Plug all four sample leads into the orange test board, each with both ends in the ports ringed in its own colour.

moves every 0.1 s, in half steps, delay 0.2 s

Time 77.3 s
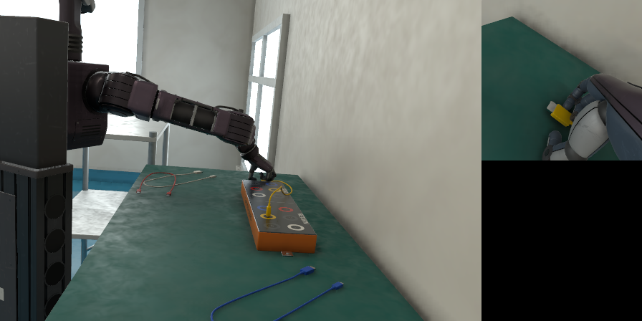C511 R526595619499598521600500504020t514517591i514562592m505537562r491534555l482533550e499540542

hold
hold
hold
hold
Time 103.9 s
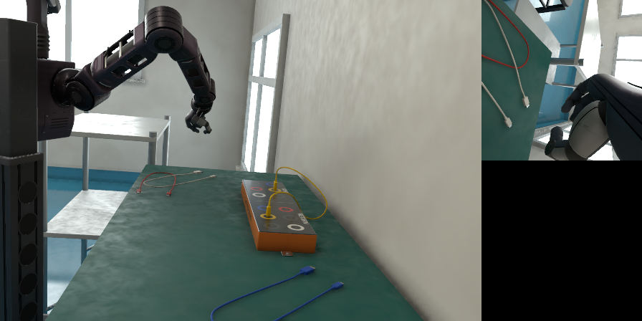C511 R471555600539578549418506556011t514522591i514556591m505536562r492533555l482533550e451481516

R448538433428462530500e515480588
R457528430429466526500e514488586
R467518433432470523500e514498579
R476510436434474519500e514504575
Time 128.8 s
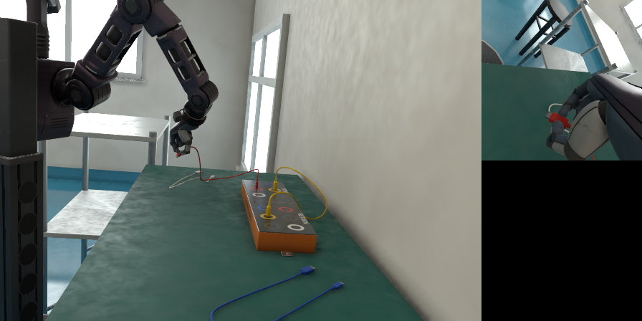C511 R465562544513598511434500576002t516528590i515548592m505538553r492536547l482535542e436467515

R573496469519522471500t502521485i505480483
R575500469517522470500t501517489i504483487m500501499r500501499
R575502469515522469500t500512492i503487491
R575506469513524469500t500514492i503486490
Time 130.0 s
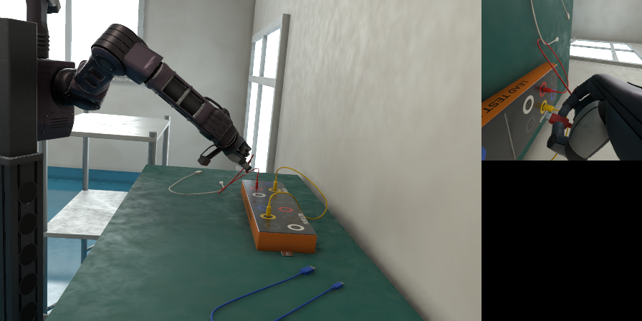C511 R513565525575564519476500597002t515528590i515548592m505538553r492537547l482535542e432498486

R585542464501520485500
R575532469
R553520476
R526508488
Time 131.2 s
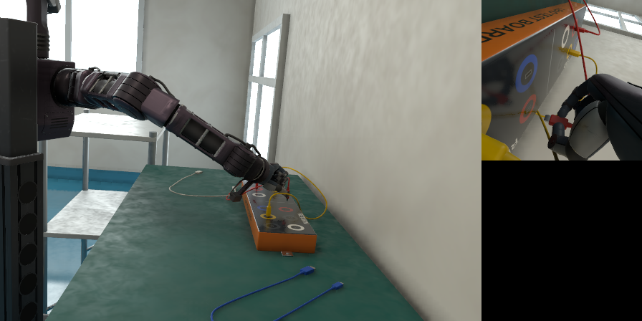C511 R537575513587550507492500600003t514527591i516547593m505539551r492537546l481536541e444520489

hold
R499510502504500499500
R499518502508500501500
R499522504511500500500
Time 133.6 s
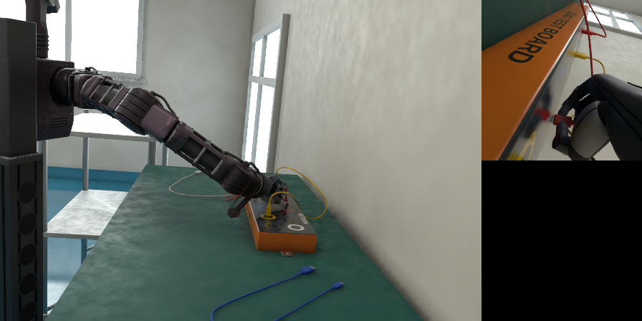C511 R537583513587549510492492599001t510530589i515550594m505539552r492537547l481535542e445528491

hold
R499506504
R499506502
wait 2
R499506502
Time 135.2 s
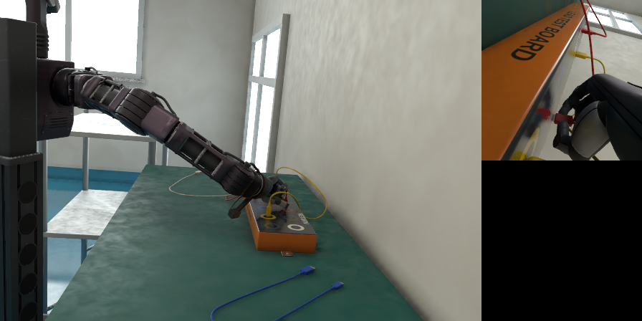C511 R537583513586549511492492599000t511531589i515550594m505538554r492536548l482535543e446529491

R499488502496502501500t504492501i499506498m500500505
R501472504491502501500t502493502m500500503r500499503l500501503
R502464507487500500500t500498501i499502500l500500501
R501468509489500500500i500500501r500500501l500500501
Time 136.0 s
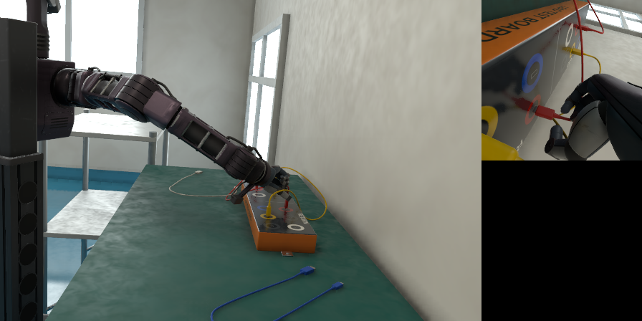C511 R538577513586550506493500600010t515523591i514555592m505537562r492534556l482533550e445521490

hold
hold
R497500503
hold
hold
R499498504
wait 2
R497500503t500505500i501495500
R496502505
Ri501495500
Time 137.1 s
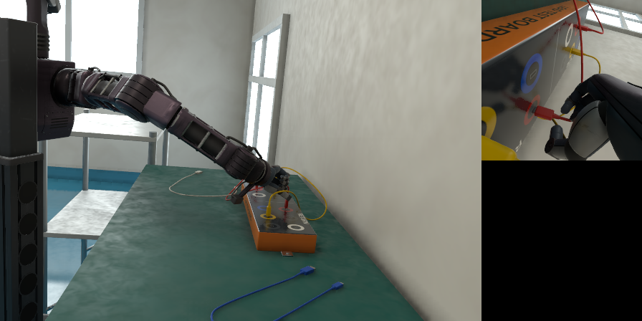C511 R538577514586550506493500600008t515524591i515554592m505537562r492534556l482533550e445521490

R499502504i500495500
R499502502
R499504502t500501500i500498500
R500504500t500503500
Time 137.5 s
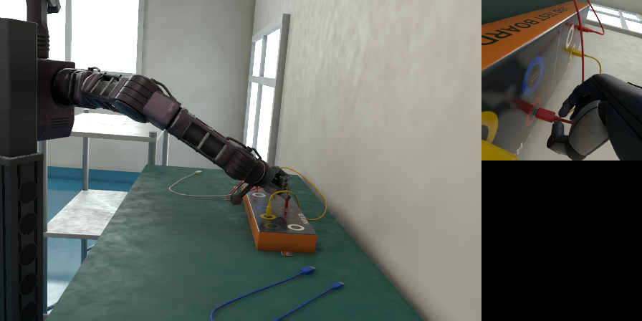C511 R538578514586550506493500600001t515529591i515548592m505537562r492534556l482533550e445522490

R500506500t500501499i500498499
R500508500t500505496i501493496m500500499r500500498l500500499
R500512500t501510494i502488493m500500497l500500498
R500516500t502512493i503487492r500500497l501500498
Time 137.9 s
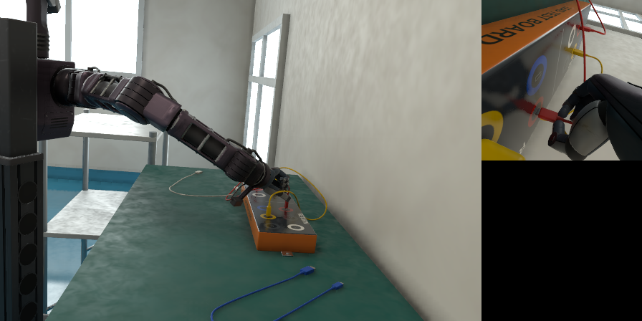C511 R538578514586550506493500600000t515530591i515548592m505537562r492534556l482533550e445522490

R501520498m500500497l501500498
R501522496m500500497r500500498l501500498
R501522498r500500498l500500498
Rm500500497r500500498l500500498
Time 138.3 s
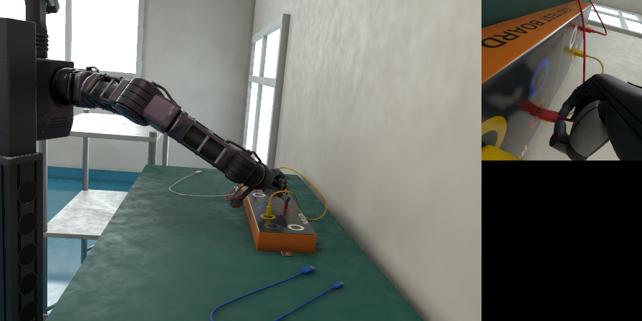C511 R538579514587550506493499600000t513530590i516547590m505537558r492534553l483533548e446524491

Rr500500498l500500498
hold
Rm500500498r500500498l500501498
hold
R503522499
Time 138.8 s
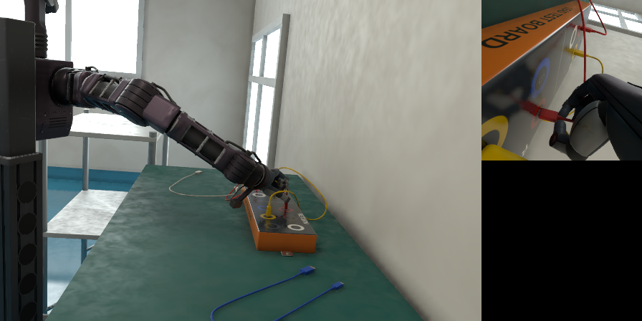C511 R538579514587550506493499600000t514530590i516547590m506537555r492533549l482533544e446524491

R503522497m500501499r499501499l500501499
R504522495
hold
hold
Ri503487494r500501499l500501500
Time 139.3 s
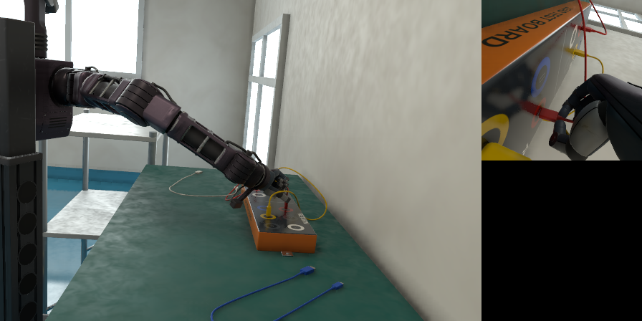C511 R538579513587550506493499600000t514530590i516547590m506538553r492534548l482534543e446524491

hold
R502520501
R502510501t501508496i501493497m500500502r500500501l500500501
R501498503t500499499i500503500m500500505r500499505l500499502
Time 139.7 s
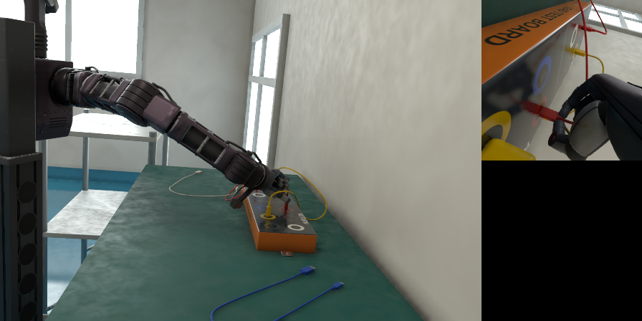C511 R538579513587550506493499600000t515530590i516546590m506538553r491535547l482535543e446524491

R501496503t500493501i499510501m500498507l501498506
R496494501t499491502i498511502m500499504l500499504
R474480501t499493501i498511502r500500502
R453464500i499504501m500500503r500500502l500500501
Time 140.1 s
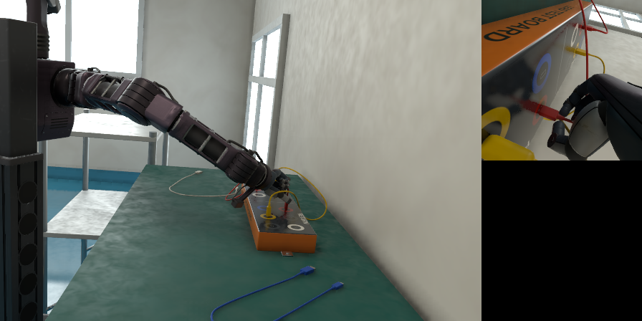C511 R539579513586551506493500600008t515525591i515554591m506536559r492534552l482534548e446523491

R433452504499500504500i500501500l500500501
R425448507499500510500i500498500r500500502
R431452516499498521500l500500501
R439460521498498529500i500499500
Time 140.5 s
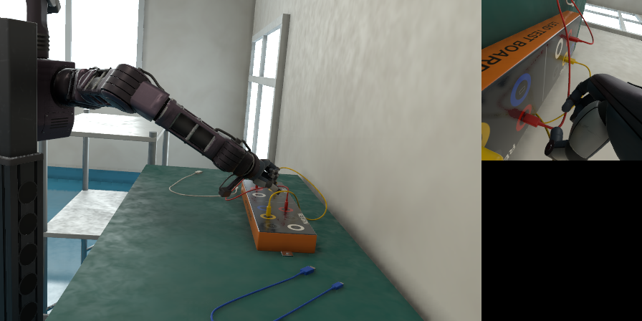C511 R527571513585553505494501600012t514522591i514558592m506536562r492534554l481534549e436512484

R442470530499500534500r500500501
R442474537499500534500l501499501
R444478544499500525500
R450484544498498516500
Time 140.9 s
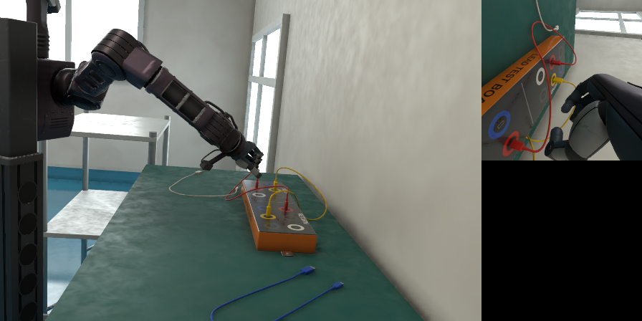C511 R516565517574567505493500600012t514522591i514557592m506536562r492534555l481534549e433499486

R468490529
R486496514
hold
hold
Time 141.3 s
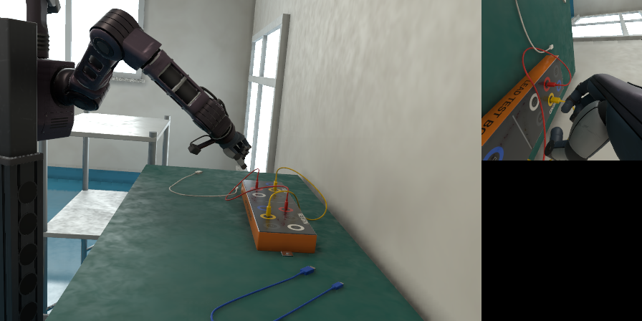C511 R508562524567574504493501600012t514522591i514557592m506536562r492534556l482533550e430488490

R499500502
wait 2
R500500500
hold
R499500502
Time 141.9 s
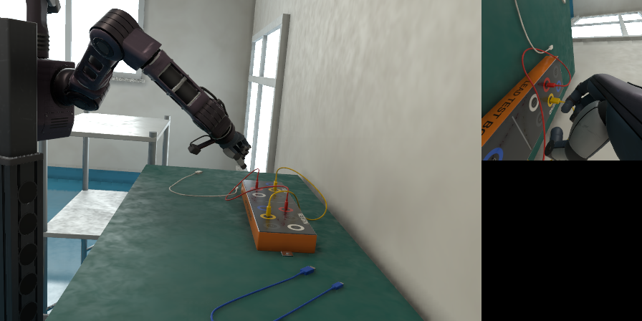C511 R508563523567574505492500600012t514522591i514557592m506536562r492534556l482533550e430488490

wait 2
Rt501500501i500501502
Rt501495507i499508508
Rt500483513i498519513
Rt501473512i499525510
Rt500474505i500521504
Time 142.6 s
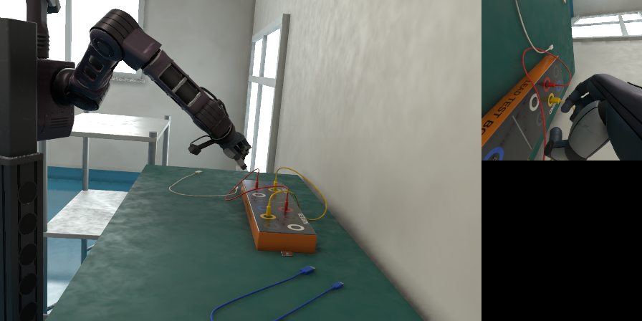C511 R508563523567574505492500600014t514521593i514559595m506536562r492534556l482533550e430488490

Rt498484500i501513499
Rt498493498
hold
hold
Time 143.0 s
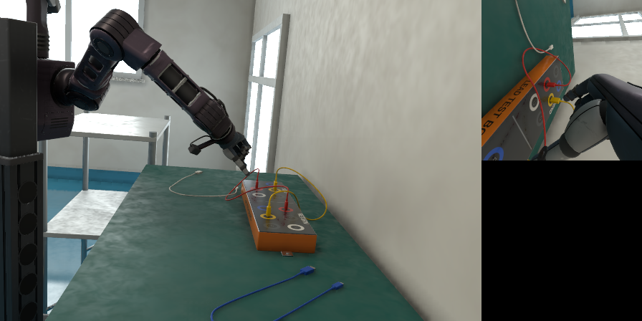C511 R508563523567574505492500600058t514491604i513588604m506536562r492534556l482533550e430488490

R481500525499502502500t499516501i499488501
R460502552501502503500t500517501
R441506577500500506500t500515501i500487501
R432512588500498513500t500512500i500488500
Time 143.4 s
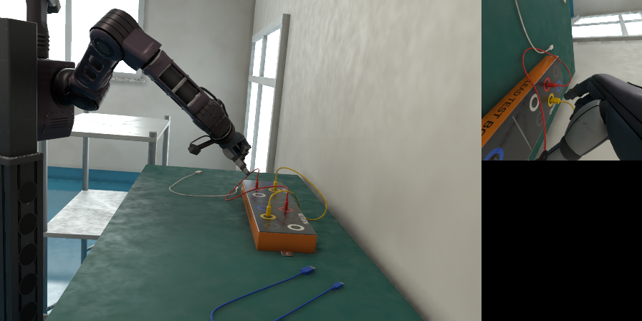C511 R506563526566575504493500600048t513498604i513582605m506536562r492534556l482533550e429487490

R428520595499500521500t500514500i500488500
R430526596499500525500t500513500i500489500
R434536591497500533500t500509500i500488500
R440544585497498537500t500502500i500494500
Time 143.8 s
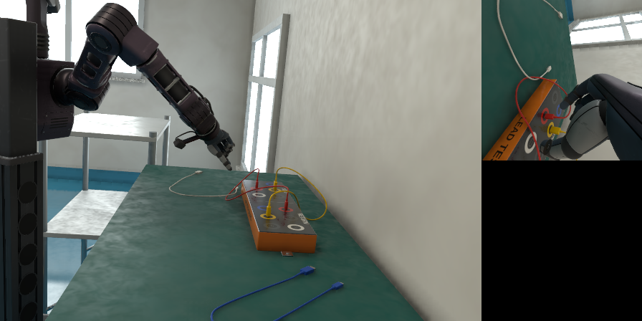C511 R493566543559581504493500600023t513515605i512566605m506536562r492534556l482533550e430484492

R449556573499500540500t500506498i501491498r500500499l500500499
R460562558499500538500t500503500i500496500r500499500l500500499
R473562539498500529500t500506499i501493499r500500499
R486554522498498518500t501515496i502484495m500500498r500500498l500500498
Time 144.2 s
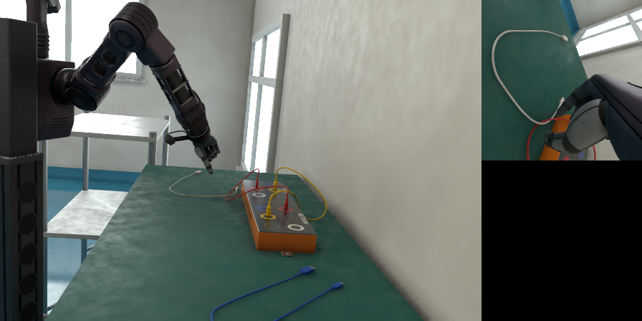C511 R481576558537593503493500600011t513523604i513556605m506536562r492534555l482533550e443484502

R492534510499500508500t500503499i500496499m500501500r500501500l500500501
Rt501510497i501491497m500500499r500500499l500500499
Rt499492502i498510503m500500502r500500502l500500501
R497498501500500500500r500500501
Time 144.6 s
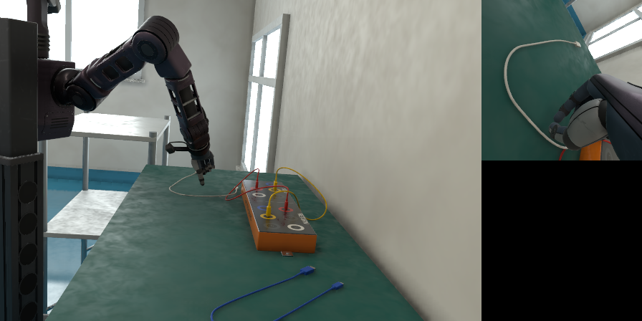C511 R478585562526597502493500600000t513531602i514546603m506537561r492534554l482533549e449489505

hold
R499506502t500491501i500508501
R498516499500498500500
R498524499
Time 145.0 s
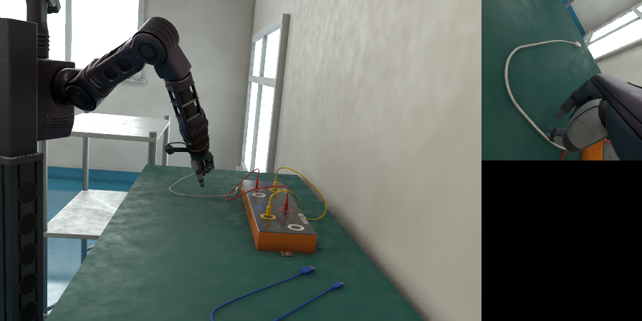C511 R478585562526597502493500600007t512526604i513553605m506536563r492534555l482533550e449489505

R499524502
R497524501
R497518501
R497512501
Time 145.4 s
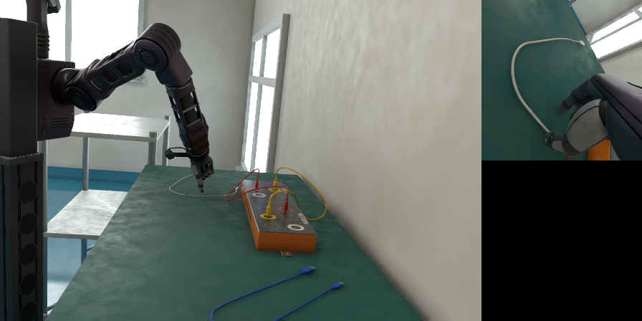C511 R478590562525597502492500600016t513519604i513559605m506536563r492534555l482533550e451494504

R499506502
hold
hold
hold
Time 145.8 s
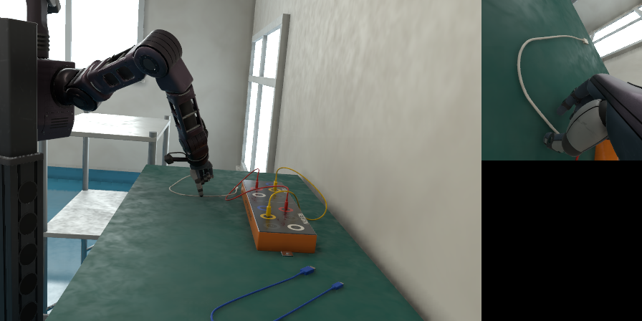C511 R478592562525597502492500600016t513519604i513559605m506536563r492534555l482533550e451496503

R499502502t500503500i500496499m500500499
R497506501t501510498i501489497m500500498r500500499l501500499
R497510501t500504499i500496499m500500499r499500500l501500500
R497512501t500499501i499503501m500500501r500500501l500500501
R499510502r500500501l500500501
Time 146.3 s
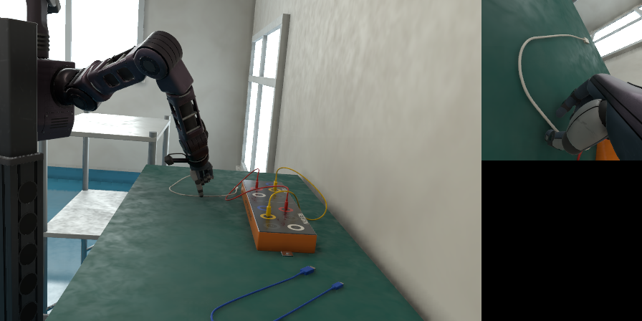C511 R478593562526597502492500600007t513524603i514552604m506536562r492534555l482533549e451497503

R499500502
Rt500496501i500504501
Rt500495501
Ri500503500
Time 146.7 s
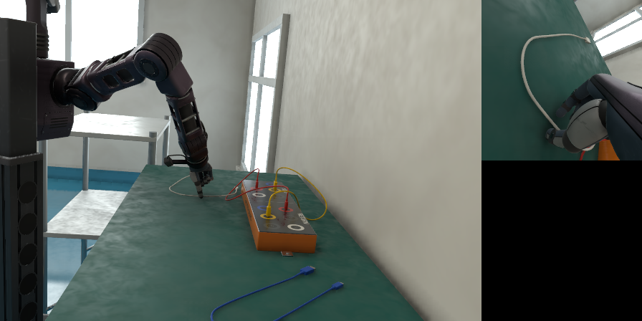C511 R478593562526597502492500600010t513524604i513556605m506536563r492534556l482533550e452498503

Rt500495500
Ri499503500
Rt500498500
Rt500504500i500497500
Ri500496500
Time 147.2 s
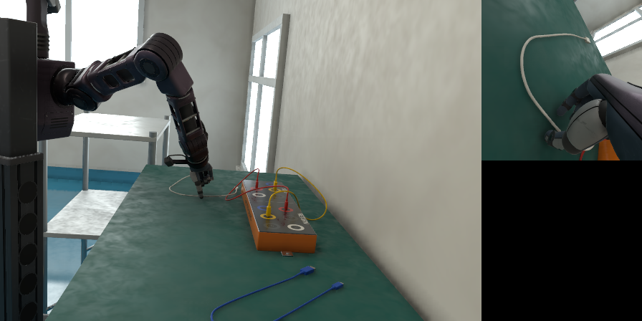C511 R478593562526597502492500600013t512521604i513558605m506536563r492534556l482533550e452498503

R499500502
Rt500505500i500495500
Ri500495500
Rt501504500i501495500
